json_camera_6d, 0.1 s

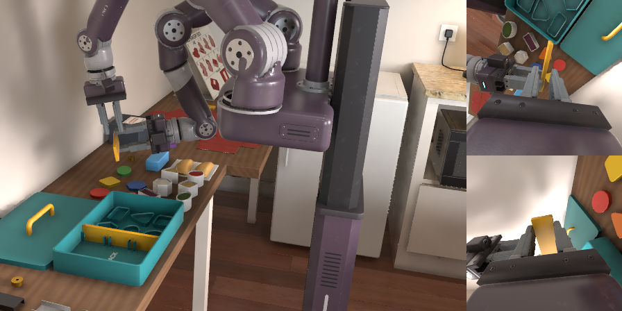R -296 -41 1435, -97 18 -13, 11 91 40, 39. L -303 -71 1373, 12 91 40, -98 18 -13, 24. Base. Camera 669, 6 -93 -37
{"right": {"position": [-0.296, -0.041, 1.435], "rotation": [-0.192, -0.371, 0.909, 0.113, 0.912, 0.395], "gripper": 0.039}, "left": {"position": [-0.303, -0.071, 1.373], "rotation": [0.188, 0.379, -0.906, -0.975, 0.180, -0.127], "gripper": 0.024}, "base": [0.000, 0.000, 0.000]}

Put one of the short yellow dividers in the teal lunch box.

{"right": {"position": [-0.296, -0.041, 1.435], "rotation": [-0.192, -0.370, 0.909, 0.112, 0.912, 0.395], "gripper": 0.000}, "left": {"position": [-0.303, -0.068, 1.374], "rotation": [0.188, 0.379, -0.906, -0.975, 0.180, -0.127], "gripper": 0.024}, "base": [0.000, 0.000, 0.000]}
